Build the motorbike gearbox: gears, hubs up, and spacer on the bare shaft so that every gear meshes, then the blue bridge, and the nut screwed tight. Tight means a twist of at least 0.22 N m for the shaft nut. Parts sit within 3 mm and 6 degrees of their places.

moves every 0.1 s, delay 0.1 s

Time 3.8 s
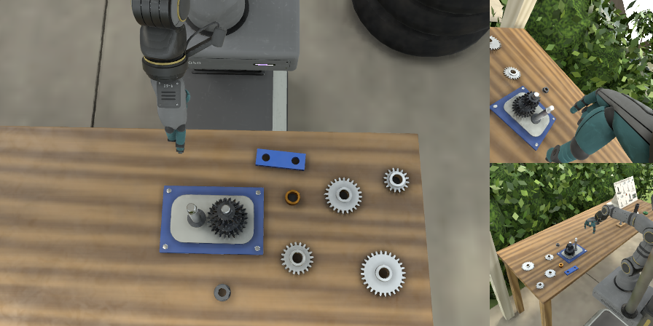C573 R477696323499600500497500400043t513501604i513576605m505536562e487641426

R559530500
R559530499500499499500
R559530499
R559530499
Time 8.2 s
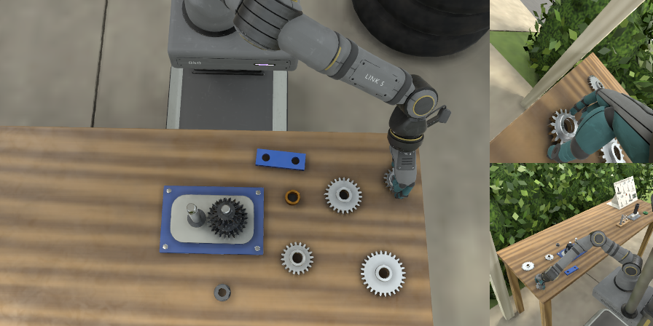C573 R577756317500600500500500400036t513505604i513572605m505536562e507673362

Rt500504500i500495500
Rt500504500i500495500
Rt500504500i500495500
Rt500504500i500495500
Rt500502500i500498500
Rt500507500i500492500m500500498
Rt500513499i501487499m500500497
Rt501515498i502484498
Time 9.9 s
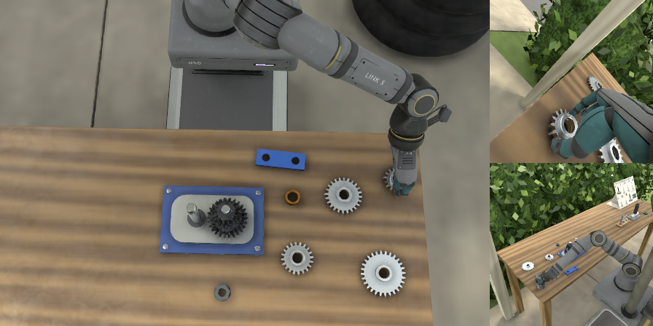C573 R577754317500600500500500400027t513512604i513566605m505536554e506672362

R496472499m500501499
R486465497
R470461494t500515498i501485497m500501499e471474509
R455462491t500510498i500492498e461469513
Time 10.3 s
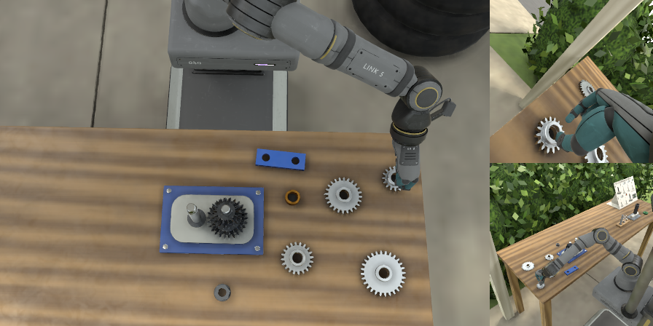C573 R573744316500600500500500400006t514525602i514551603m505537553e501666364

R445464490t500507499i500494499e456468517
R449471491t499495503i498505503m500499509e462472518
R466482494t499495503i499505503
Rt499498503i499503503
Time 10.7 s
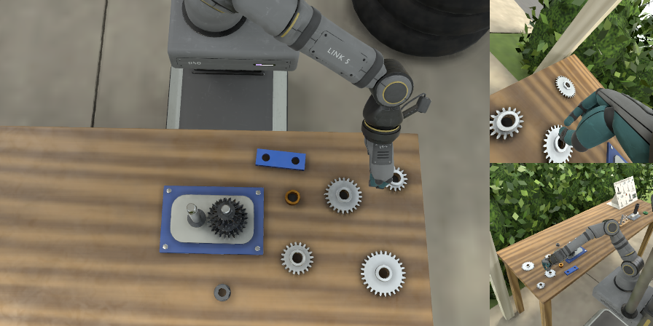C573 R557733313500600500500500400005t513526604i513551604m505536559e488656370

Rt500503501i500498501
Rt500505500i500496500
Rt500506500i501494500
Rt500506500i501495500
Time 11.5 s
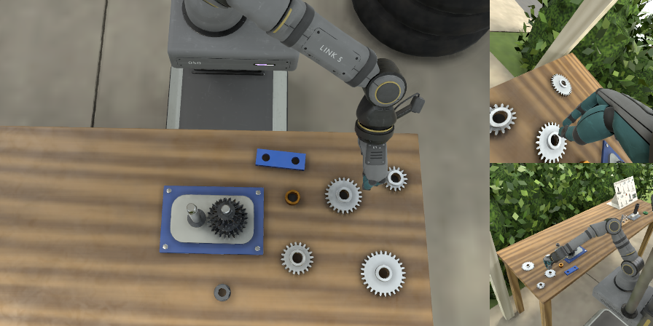C573 R558734314500600500500500400005t513527605i513552606m505536562e489657369

R531521515500501500500t500480500i499520500
R537525517t500481500i500519500
R538527518
R534524516500501499500
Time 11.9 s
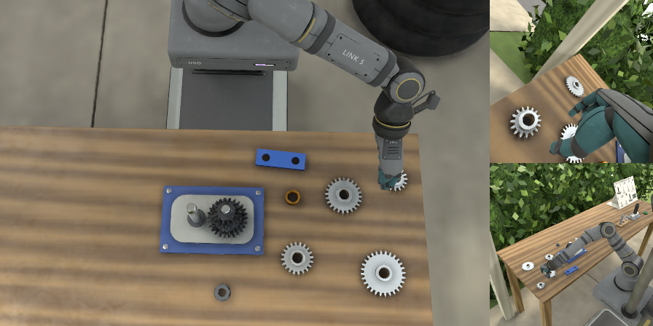C573 R569742319499600500499500400038t513505605i513574606m505536562e498662366

R527519513
R516512509
R508506505
hold
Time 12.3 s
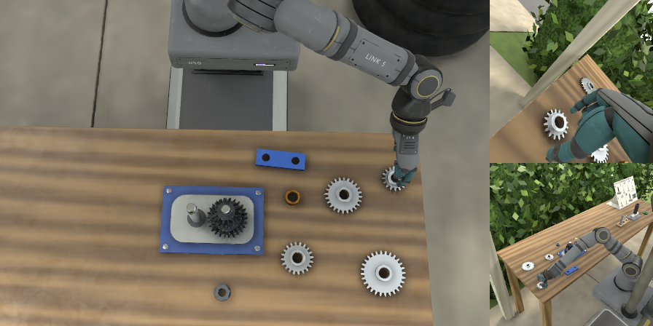C573 R577747323500600500498500400042t513502605i513577606m505536562e505667365

hold
hold
R499501497500497500500
R499504494500494500500
R498507492500492500500e494505494
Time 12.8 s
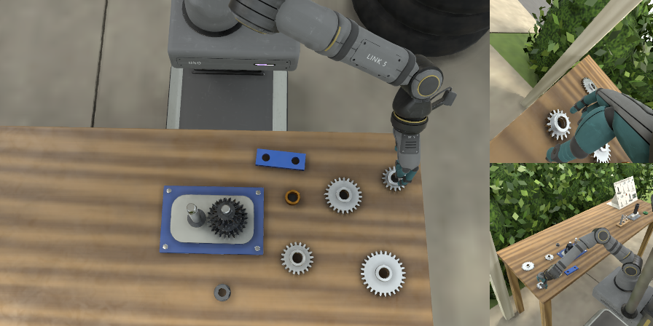C573 R577748322500600500501500400042t513502605i513577606m505536562e505667365

R498508491499491500500e493505493
R498507491499490500500
R498507491499490500500
R498509494500493500500
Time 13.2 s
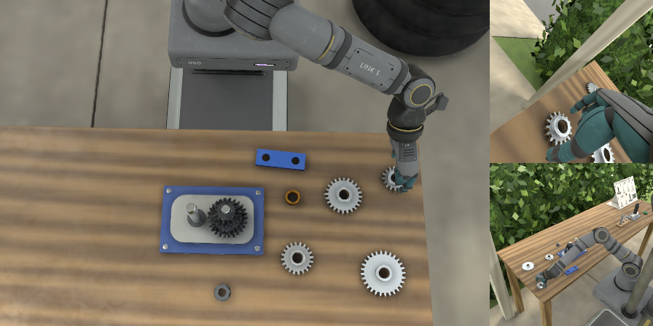C573 R577751319500600499512499401042t513502605i513577606m505536562e503669363

R499511496500495500500
R499512498
R499511498i500499500
R499508499t500503500i500497500
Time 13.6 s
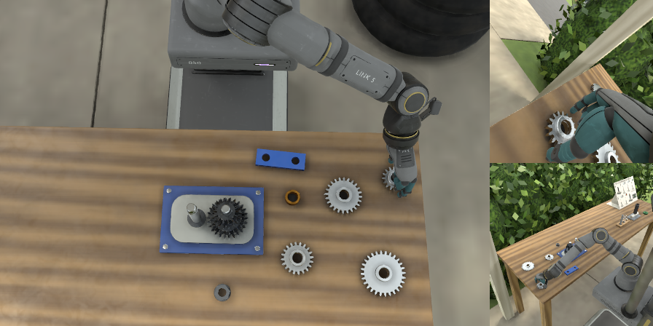C573 R577755318500600499516499401042t513502605i513576606m505536562e503670362

R499505500
Ri500497500
Rt500503500i500497500
hold
Ri500497500
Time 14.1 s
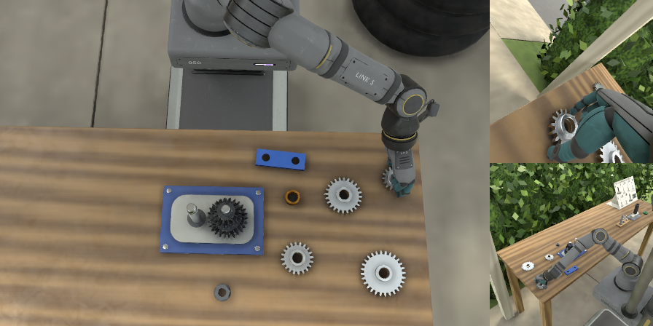C573 R577756318500600499516499401036t513505605i513571606m505536562e503671361

Rt500503500i500496500
hold
Ri500496500
Rt500503500i500496500
Rt500503500
Rt500503500i500496500
Rt500503500i500496500
Rt500504500i500496500
Ri500501500
Rt500504500
Rt500504500
Rt500504500
Rt500504500
Rt500504500
Rt500504500
Rt500501500i500499500
Rt501507499i501493499m500500499
Rt501513498i501487498m500500497
Rt501516498i501485498
R499499499t501517498i501485498m500500497
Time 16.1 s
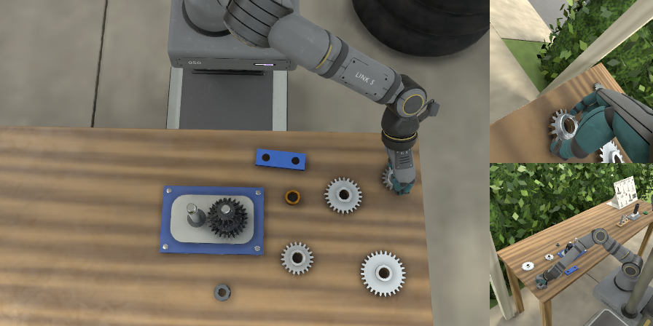C573 R576756318500600500516500401028t513511604i513566605m505537559e503671361

Rt501517498m500500497
R499498499
Rm500500497
hold
hold
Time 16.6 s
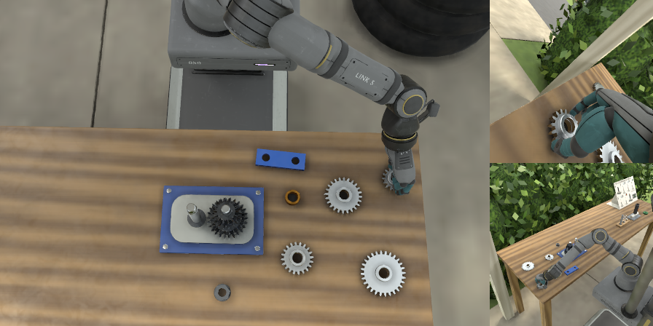C573 R576756318500600500516500401027t513512605i513566605m505537556e503671361

Ri501485498m500500498
hold
R499499501
Rm500501499
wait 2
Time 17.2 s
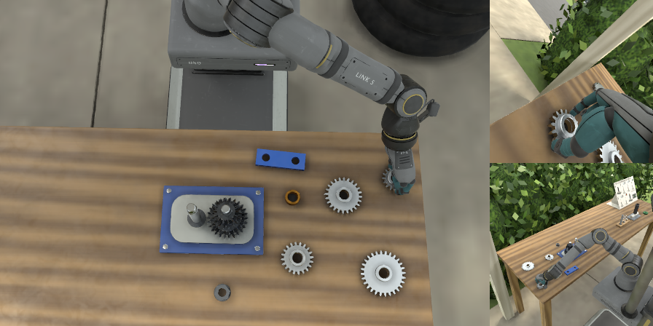C573 R576756318500600499516499401027t513512605i512566605m505537553e503671361

R499498500
R499497500
R500495500
R499493500
R499490500
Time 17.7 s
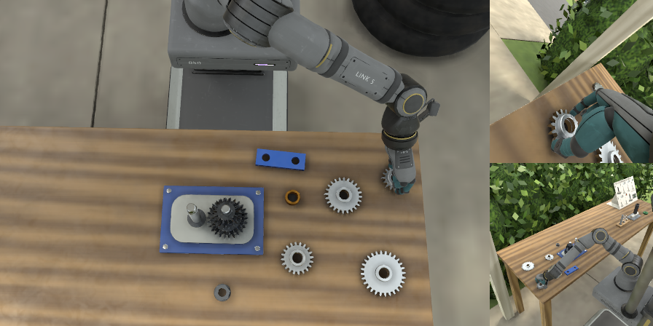C573 R577755318500600499516499401027t513512605i512566605m505538553e503670362

R498486500
R497477500
R492468498
R478463496500501500500t499516497m500500499
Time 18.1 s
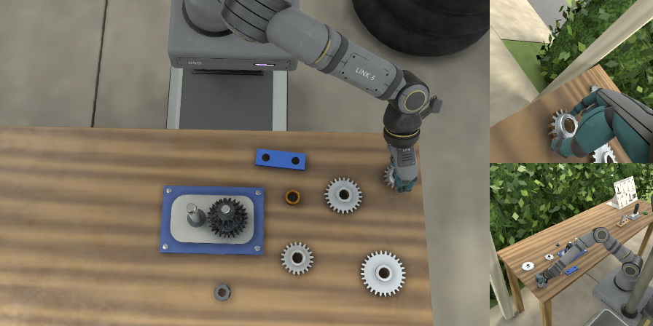C573 R576750318500600499516499401027t513512605i512566605m505538553e501667363

R463461493500502500500e468474513
R449463490500503500500
R442465489501503500500
R439466488501503500500
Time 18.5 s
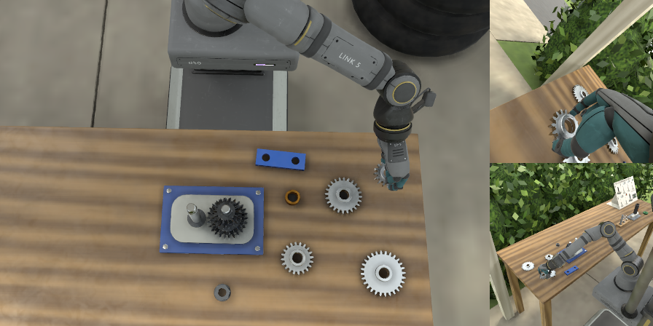C573 R564737315500600499514499401027t511513604i512567605m505538552e489657369

R438467488501503500500
R437467488500503501500t502515498e467476534
R437469488500504501500e470479535
R436472488500504501500e474483535
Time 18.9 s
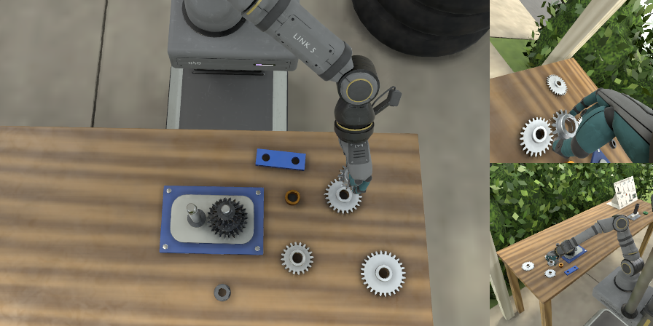C573 R544726311500600499511499401027t511513604i512567605m505538552e477648380

R435475488500504500500e478486534
R434480487500503500500
R433485487500503500500
R432491486501503500500
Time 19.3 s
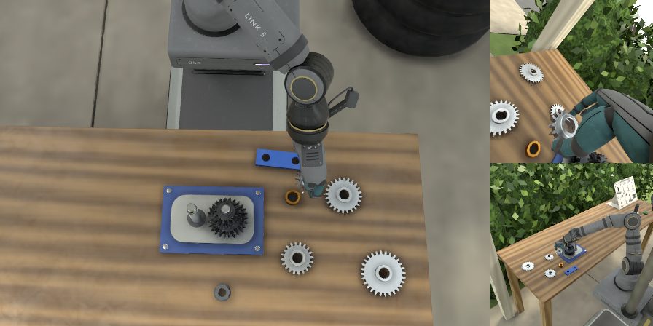C573 R522718307500600499507499400027t512513605i512567605m505538552e469644391

R431495487501503500500e474503514
R431498487500503500500e470506510
R431499487500504501500e469509507
R431502487500504501500
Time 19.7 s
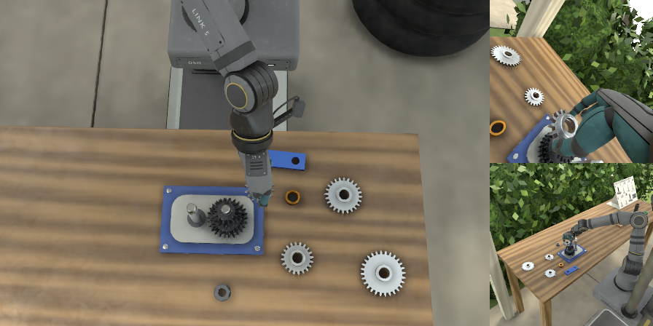C573 R499717303500600500503500400027t512513605i512567605m505538552e460645395

R433505487
R443506489500503500500
R457505491
R474504495
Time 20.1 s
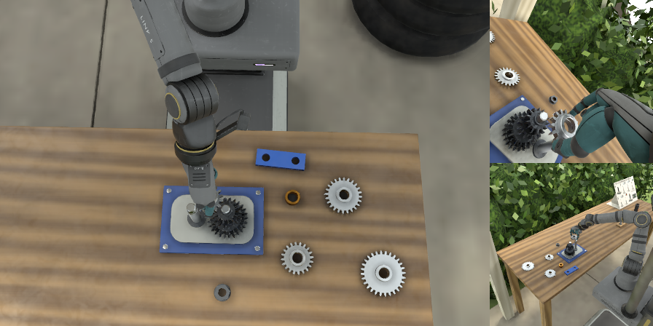C573 R478718298500600500499500400027t512513605i512567605m505538552e451649396

hold
hold
hold
hold
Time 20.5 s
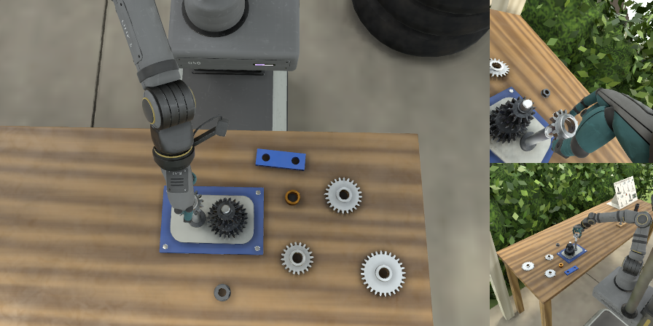C573 R473719297500600500499500400027t512513605i512567605m505538552e450650396

hold
hold
R501500499
hold
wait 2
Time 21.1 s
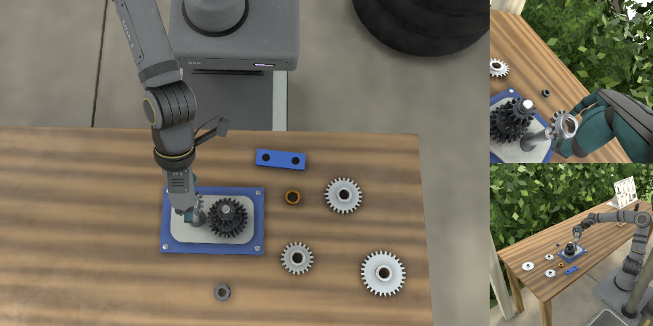C573 R473719297500600500499500400027t512513605i512567605m505538552e450650396

R500504499
R500509498500501500500
R500513498
R500513499
R500513499
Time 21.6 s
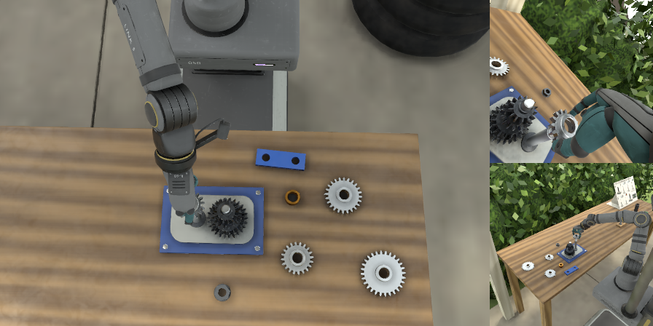C573 R473722297500600500498500400027t512513605i512567605m505538552e451650394

R500513500
R500513500
R500511500
R500510500
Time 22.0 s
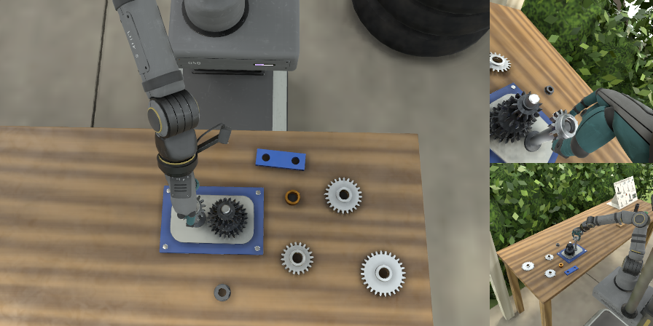C573 R474727297500600500498500400027t512513605i512567605m505538552e451650393

R499508499500500499500
hold
R499502500
hold
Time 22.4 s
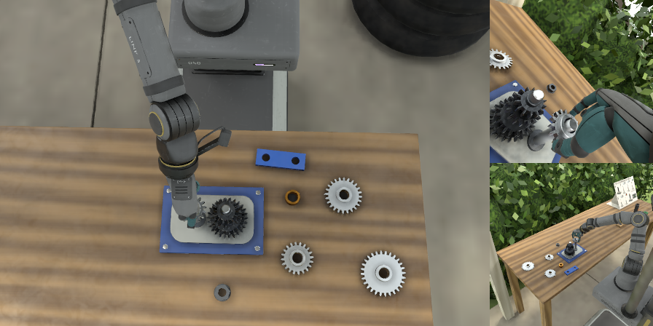C573 R474730297501600500498500400027t512513605i512567605m505538552e451651392

hold
hold
R498506500500500492500e483510500
R497512500499500484500e469520501
R495519500499500478500
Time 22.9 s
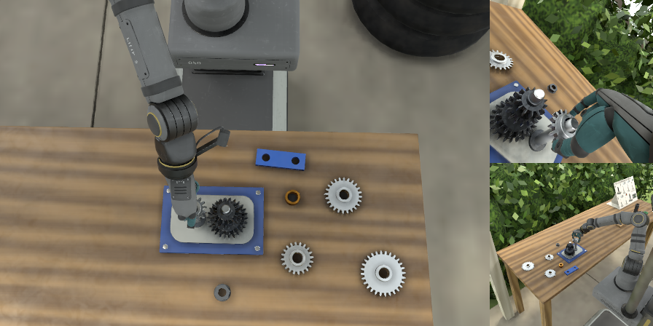C573 R473731297508600500498500400027t512513605i512567605m505538552e447653392

R496522500499500477500
R497526500499500482500
R498527499500500488500
R499525500500500494500
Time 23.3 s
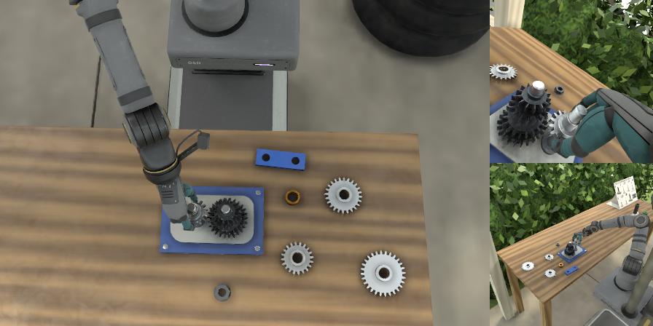C573 R473739297530595499498500400027t512513605i512566605m505538552e435663391

R499522500500500496500
R499518500500500497500
R499515500
R499512499500500498500
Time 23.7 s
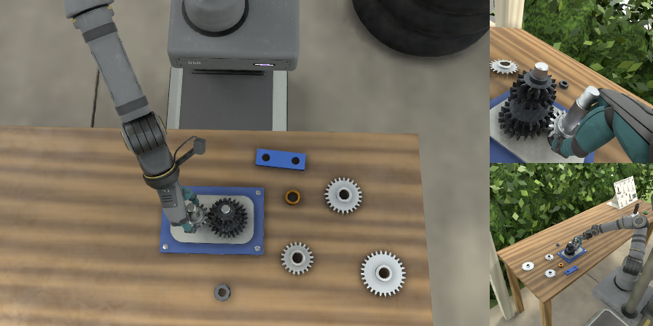C573 R473746297534594499498500400027t512513605i512566605m505538552e434667389

R500510499
R499508499
R499507500500500499500t501512498i502488498
R499506500t500504500i500496500
